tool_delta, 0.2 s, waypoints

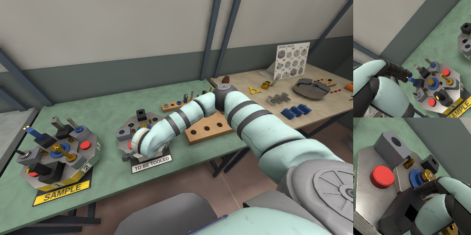R -122 484 271, 1 100 2, -33 -1 94, 76, tips 12 -5 105, 20 83 106, 5 84 106. L -391 158 42, 0 100 0, 33 0 -95, 81, tips 13 10 103, 18 -89 104, 3 -90 105. Base. Head -19 44. Camera 1433, 2 74 67, 100 -2 0

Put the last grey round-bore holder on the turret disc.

R500501489500500500499t500500500i500500500m500500500 L500500500
